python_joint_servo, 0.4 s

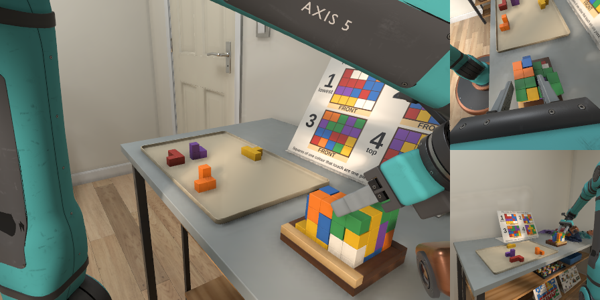R joints 62 0 114 29 101 39, 363 -349 112, 18 68 -71, 97 -26 -1, 50. Camera -19 -463 321, 68 64 -35, 68 -73 0
arm.servo_j([1.089, -0.002, 1.992, 0.504, 1.759, 0.680])
arm.gripper.move(0.050)

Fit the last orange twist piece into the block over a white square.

arm.servo_j([1.108, 0.007, 1.945, 0.497, 1.801, 0.683])
